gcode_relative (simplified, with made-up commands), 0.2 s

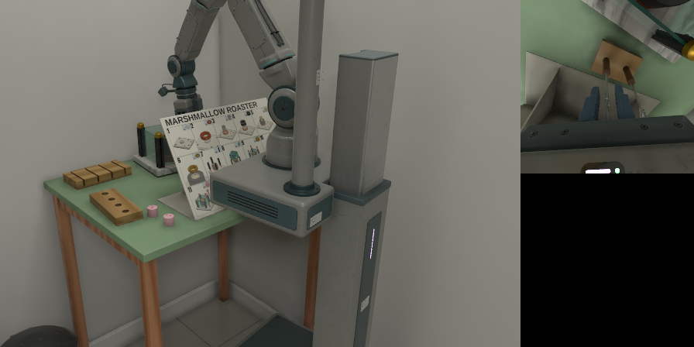R 460 -5 162, -13 -5 -99, 37 -93 0, 22. Base. Camera -640 1029 617, 57 -73 -37, -78 -62 2

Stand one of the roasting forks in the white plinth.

G91 G1 X-0.1 Y0.2 Z-0.4 A0.0 B0.1 C0.5 S0.0
